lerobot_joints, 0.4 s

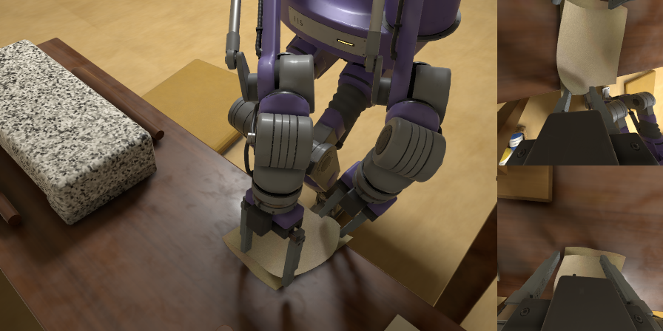R joints -40 72 101 -11 74 41, 518 304 35, 12 3 -99, 0 -100 -3, 80. L joints 27 40 143 23 89 -30, 374 333 32, 0 -34 -94, 0 -94 34, 36. Torso joints 129. Camera 823 565 657, -50 -49 -71, -70 71 0
{"right_j1.pos": -39.9, "right_j2.pos": 72.0, "right_j3.pos": 100.8, "right_j4.pos": -11.0, "right_j5.pos": 74.3, "right_j6.pos": 41.5, "right_grip.pos": 100, "left_j1.pos": 27.4, "left_j2.pos": 40.5, "left_j3.pos": 142.8, "left_j4.pos": 22.9, "left_j5.pos": 89.1, "left_j6.pos": -30.0, "left_grip.pos": 45, "t1.pos": 129.3}

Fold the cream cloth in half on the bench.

{"right_j1.pos": -40.6, "right_j2.pos": 64.2, "right_j3.pos": 108.1, "right_j4.pos": -15.0, "right_j5.pos": 72.5, "right_j6.pos": 43.0, "right_grip.pos": 100, "left_j1.pos": 26.7, "left_j2.pos": 32.0, "left_j3.pos": 136.7, "left_j4.pos": 12.9, "left_j5.pos": 83.4, "left_j6.pos": -28.6, "left_grip.pos": 60, "t1.pos": 129.4}
